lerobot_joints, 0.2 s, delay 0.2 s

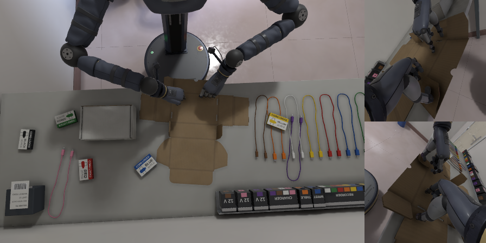R joints 63 39 -83 106 78 -51 -19, 454 -38 817, 1 -1 -100, 16 99 -1, 45, tips 13 6 126, 14 88 128, 6 44 64, -10 40 57, -22 40 52. L joints 41 55 -67 124 40 -47 25, 437 116 814, 8 -9 -99, -70 71 -12, 29, tips 17 -17 107, 16 -78 107, 7 -43 74, -10 -40 66, -21 -39 59. Torso joints 663. Base. Camera 712 -42 1778, -14 2 -99, 9 100 1
{"right_j1.pos": 62.6, "right_j2.pos": 38.9, "right_j3.pos": -82.6, "right_j4.pos": 105.5, "right_j5.pos": 78.0, "right_j6.pos": -50.8, "right_j7.pos": -19.3, "right_grip.pos": 47, "right_thumb_x.pos": 13.5, "right_thumb_y.pos": 5.8, "right_thumb_z.pos": 125.5, "right_index_x.pos": 14.0, "right_index_y.pos": 87.9, "right_index_z.pos": 127.9, "right_middle_x.pos": 6.2, "right_middle_y.pos": 43.7, "right_middle_z.pos": 64.1, "right_ring_x.pos": -9.8, "right_ring_y.pos": 40.4, "right_ring_z.pos": 57.5, "right_little_x.pos": -21.6, "right_little_y.pos": 40.3, "right_little_z.pos": 52.1, "left_j1.pos": 40.5, "left_j2.pos": 55.5, "left_j3.pos": -67.3, "left_j4.pos": 124.1, "left_j5.pos": 40.5, "left_j6.pos": -47.2, "left_j7.pos": 24.9, "left_grip.pos": 30, "left_thumb_x.pos": 16.7, "left_thumb_y.pos": -16.9, "left_thumb_z.pos": 106.6, "left_index_x.pos": 16.0, "left_index_y.pos": -77.8, "left_index_z.pos": 107.2, "left_middle_x.pos": 6.6, "left_middle_y.pos": -43.3, "left_middle_z.pos": 74.5, "left_ring_x.pos": -9.8, "left_ring_y.pos": -40.1, "left_ring_z.pos": 66.0, "left_little_x.pos": -21.4, "left_little_y.pos": -39.2, "left_little_z.pos": 59.4, "t1.pos": 663.1, "forward.pos": 0.0, "left.pos": 0.0, "turn_left.pos": 0.0}

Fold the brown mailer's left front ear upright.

{"right_j1.pos": 62.2, "right_j2.pos": 39.1, "right_j3.pos": -82.9, "right_j4.pos": 105.0, "right_j5.pos": 78.4, "right_j6.pos": -50.8, "right_j7.pos": -20.0, "right_grip.pos": 41, "right_thumb_x.pos": 15.4, "right_thumb_y.pos": 15.3, "right_thumb_z.pos": 125.4, "right_index_x.pos": 15.5, "right_index_y.pos": 82.0, "right_index_z.pos": 127.8, "right_middle_x.pos": 6.2, "right_middle_y.pos": 44.7, "right_middle_z.pos": 64.6, "right_ring_x.pos": -9.8, "right_ring_y.pos": 42.3, "right_ring_z.pos": 58.1, "right_little_x.pos": -20.8, "right_little_y.pos": 41.1, "right_little_z.pos": 52.8, "left_j1.pos": 48.1, "left_j2.pos": 63.7, "left_j3.pos": -67.2, "left_j4.pos": 124.4, "left_j5.pos": 61.5, "left_j6.pos": -43.5, "left_j7.pos": 7.5, "left_grip.pos": 30, "left_thumb_x.pos": 15.6, "left_thumb_y.pos": -15.9, "left_thumb_z.pos": 106.6, "left_index_x.pos": 15.9, "left_index_y.pos": -78.2, "left_index_z.pos": 108.0, "left_middle_x.pos": 6.6, "left_middle_y.pos": -43.2, "left_middle_z.pos": 74.5, "left_ring_x.pos": -10.0, "left_ring_y.pos": -40.0, "left_ring_z.pos": 65.6, "left_little_x.pos": -20.7, "left_little_y.pos": -38.6, "left_little_z.pos": 58.8, "t1.pos": 662.4, "forward.pos": 0.0, "left.pos": 0.0, "turn_left.pos": 0.0}
